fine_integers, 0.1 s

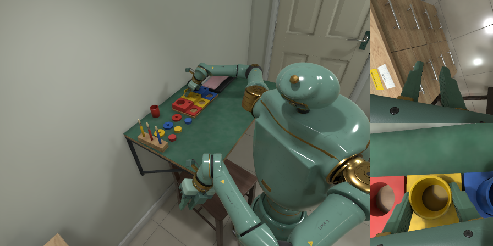R 193 -749 1016, 36 -41 -84, -76 -65 0, 53. L 516 6 1068, 50 -6 -86, -86 11 -50, 25. Base. Camera 590 390 1782, -22 -73 -65, -92 38 -12
19272,-74932,101626,25492,-11718,7571,5286,51570,646,106848,-18114,20559,-5546,2547,0,0,0

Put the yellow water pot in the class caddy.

19255,-74870,101676,25491,-11716,7571,6786,51587,668,106838,-18114,20563,-5544,2547,7,1,3
